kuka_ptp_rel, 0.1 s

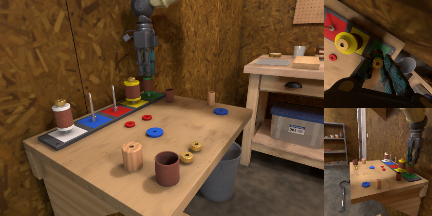R joints 130 43 21 70 -47 -69 13, 851 -588 996, 1 0 -100, -21 -98 0, 26. Torso joints 602. Base. Camera 631 208 1165, 19 -91 -37, -98 -19 -4

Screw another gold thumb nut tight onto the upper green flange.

PTP_REL {A1 0.48, A2 -1.35, A3 -2.46, A4 -0.09, A5 2.49, A6 0.95, A7 10.62}
GRIP(16.3)
